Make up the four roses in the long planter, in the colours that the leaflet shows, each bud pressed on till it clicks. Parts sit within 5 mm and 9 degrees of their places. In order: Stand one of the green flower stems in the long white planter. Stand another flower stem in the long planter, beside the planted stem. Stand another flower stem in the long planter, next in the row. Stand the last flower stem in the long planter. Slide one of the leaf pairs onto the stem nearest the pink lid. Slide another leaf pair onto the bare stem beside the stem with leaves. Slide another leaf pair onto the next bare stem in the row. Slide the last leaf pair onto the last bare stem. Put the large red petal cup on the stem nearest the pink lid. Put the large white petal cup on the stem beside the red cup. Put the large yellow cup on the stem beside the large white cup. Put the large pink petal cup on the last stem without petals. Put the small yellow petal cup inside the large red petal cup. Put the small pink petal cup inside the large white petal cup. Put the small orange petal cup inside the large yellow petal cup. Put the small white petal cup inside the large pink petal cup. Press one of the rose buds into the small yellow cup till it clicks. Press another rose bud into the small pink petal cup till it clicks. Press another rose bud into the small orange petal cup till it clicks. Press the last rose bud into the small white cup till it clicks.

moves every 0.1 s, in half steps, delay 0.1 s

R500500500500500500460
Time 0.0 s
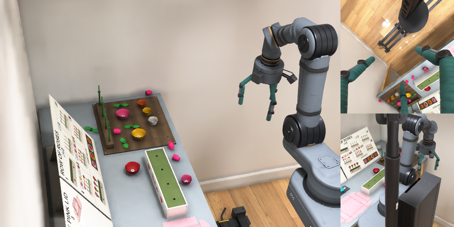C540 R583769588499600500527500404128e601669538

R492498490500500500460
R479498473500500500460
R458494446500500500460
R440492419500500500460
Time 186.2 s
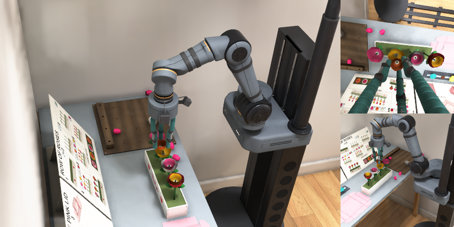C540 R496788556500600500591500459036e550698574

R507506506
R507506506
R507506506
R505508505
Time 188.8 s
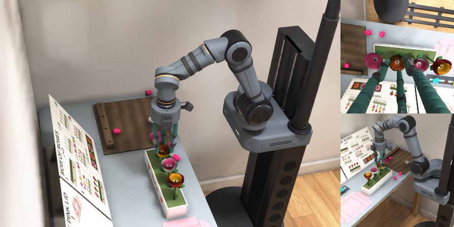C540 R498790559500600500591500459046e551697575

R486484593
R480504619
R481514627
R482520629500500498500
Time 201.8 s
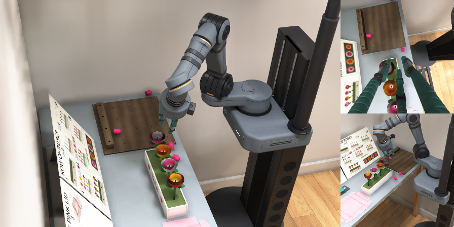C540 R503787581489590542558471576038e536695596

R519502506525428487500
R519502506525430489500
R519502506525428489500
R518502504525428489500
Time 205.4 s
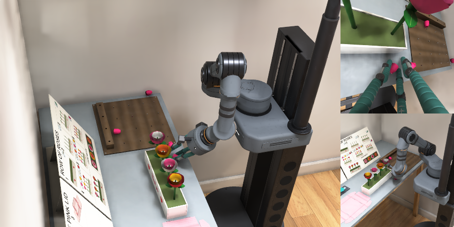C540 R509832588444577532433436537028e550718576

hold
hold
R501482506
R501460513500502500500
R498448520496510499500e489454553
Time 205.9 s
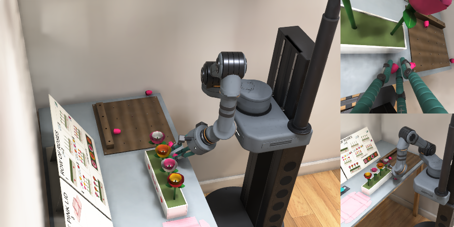C540 R509829589444577532433436537028e550714579

R488448526490520498500e476456573
R474460535480540498500e460462581
R460474544472560498500
R453480547468570497500
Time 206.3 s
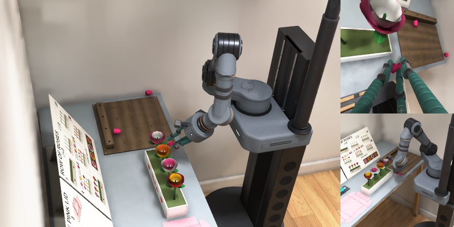C540 R504819596455582535447444563028e542705596

R453482547466572497500
R455482546466574499500
R456486542467574499500
R460492534471574502500
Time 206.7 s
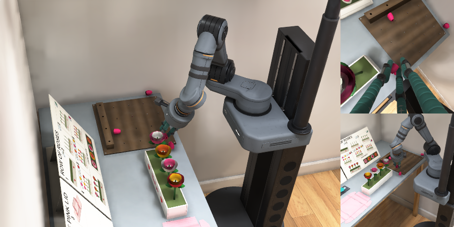C540 R496816605474591532484463591028e532701612

R463496527473574502500
R467498521475576503500
R469502520475576501500
R472506516477576501500
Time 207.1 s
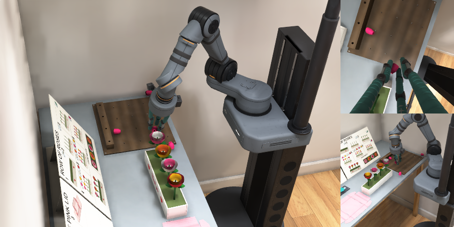C540 R488815610490597524538482591028e525702621

R472508514479576504500
R473506513479578504500
R471506512477578501500
R471506512478576499500
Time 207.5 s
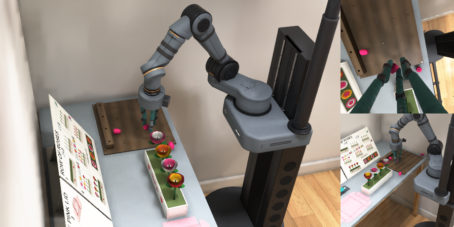C540 R482816613499599510583495556028e520703628

R473508511480576500500
R477508509480578496500
R480508508480576489500
R480508506477574485500
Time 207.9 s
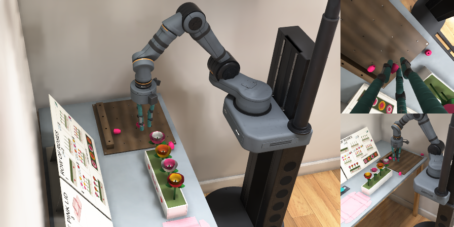C540 R476818615505600492600495494028e515706634

R483508502476574480500
R487508501476574476500e474528544
R490510500477572475500
R490510500475570472500
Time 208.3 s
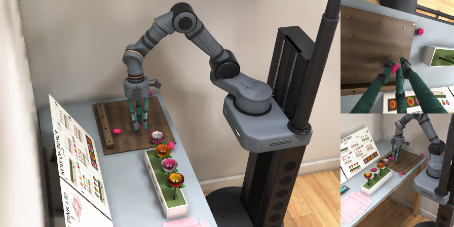C540 R473820616511596474584477450028e509712643

R488508497473570472500
R490508498473570472500
R490508498473568472500
R490510498477564475500
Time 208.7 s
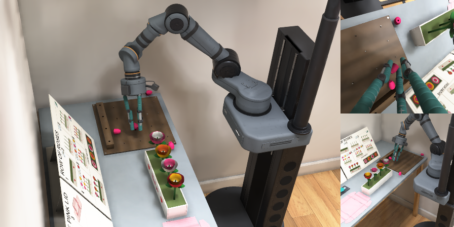C540 R470822615509584447535448422028e504717653

R490512498480556477500
R494520499485540484500
R498528502490522490500
R500526500497510495500
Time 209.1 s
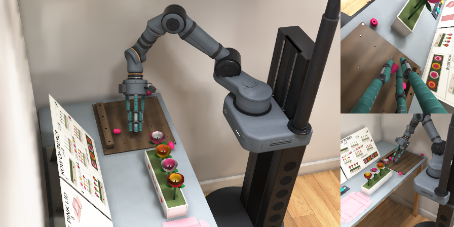C540 R468826615502577436502436423028e502722658

R498518500
R500510498
R500502500
hold
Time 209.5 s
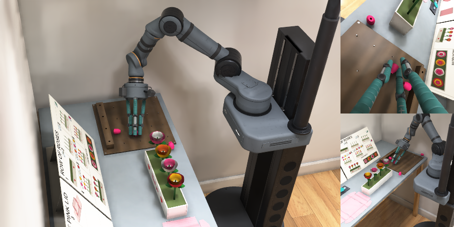C540 R468828615501577436501436423028e501724658

hold
hold
R500504500
R500508500
R500510500
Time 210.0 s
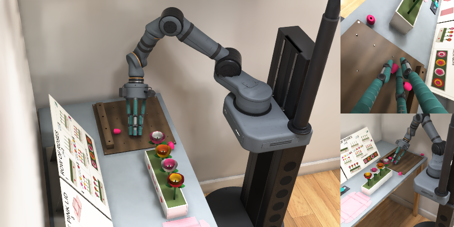C540 R468829615501577436501436423028e500724658

R500510500
R500510500
R500500500
R500500500500500500500
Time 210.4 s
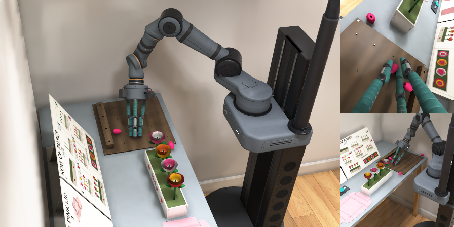C540 R468830615501577436501436423028e500725659

hold
hold
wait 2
R500500500500500500512
hold
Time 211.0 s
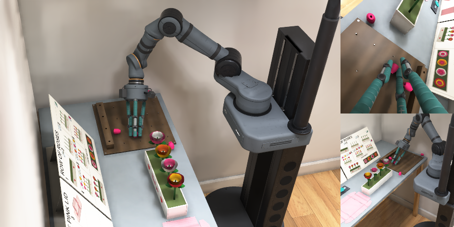C540 R468830615501577436501436423028e500725659

hold
hold
hold
hold
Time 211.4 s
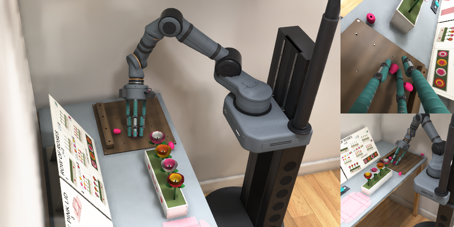C540 R468830615501577436501436423039e500725659

R500484500502500500500
R500470498508500500500
R501472494529500500500
R500482490551500501500
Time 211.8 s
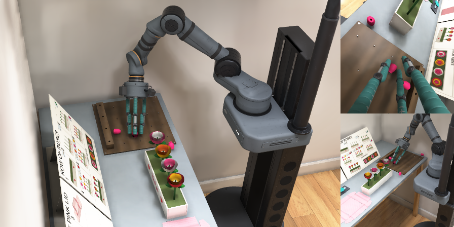C540 R468825615501585448501448415040e503718654

R499490487566498500500
R498494489567498500500
R496496491561500503500
R493494492553500503500
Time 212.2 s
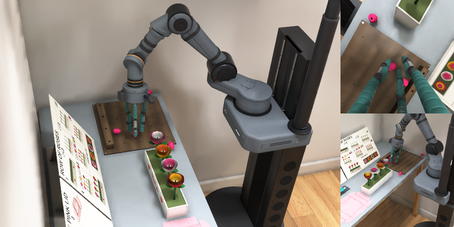C540 R469824612501599489502489401040e507708632

R495496495540500503500
R497498497531500500500
R498498500520500500500
R498498500514500501500
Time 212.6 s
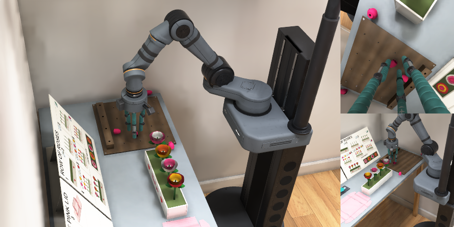C540 R468823612500600507502507400040e506707620

R500498500
hold
hold
hold
hold
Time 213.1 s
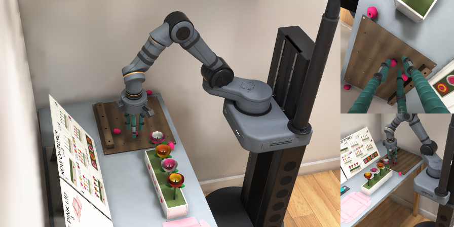C540 R468823612500599511502511401040e506707618

R502514500500494500500
R504528501500490500500
R503534503500492500500
R500532502
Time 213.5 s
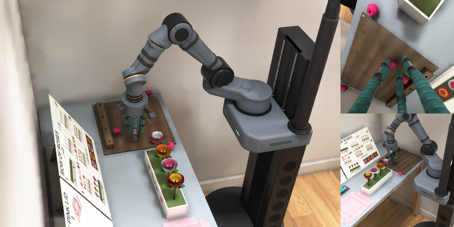C540 R469828612500599511506511401040e504709618

R500526502500498500500
R500518502
R502510502
hold
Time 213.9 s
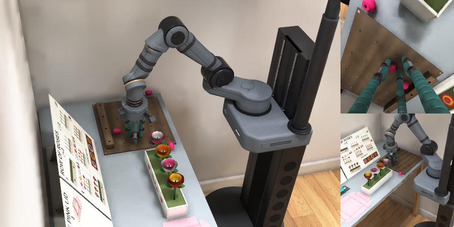C540 R468832612500599511507511401040e502711617

hold
R500502500500500500485
hold
hold
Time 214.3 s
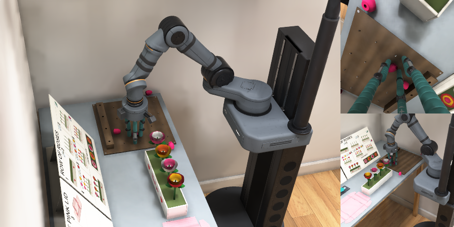C540 R469832612499599510507510401035e502711617

hold
R500500500
hold
hold
hold
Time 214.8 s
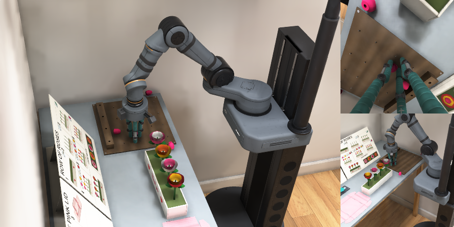C540 R469832612499599511507511401027e502712617

R500476498496500499500
R503456497490500500500
R510460494468500497500
R517478489444500494500
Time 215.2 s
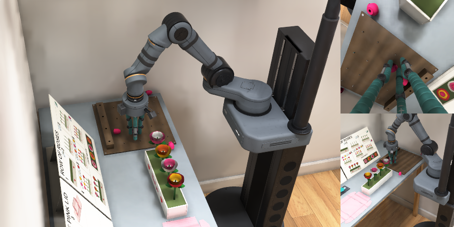C540 R470825611500600500507500400027e506707623

R517490487432500493500
R516496483428500493500
R514496481426500494500
R514496481423502496500
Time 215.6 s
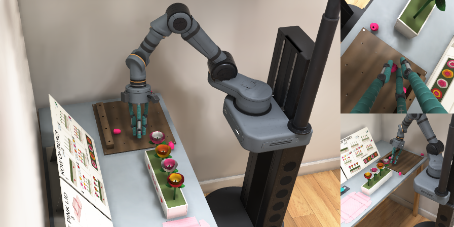C540 R473824608505588452506452412027e505712645

R514494483423502496500
R514494485425502496500e464604592
R513494486428502495500
R515494489433502496500
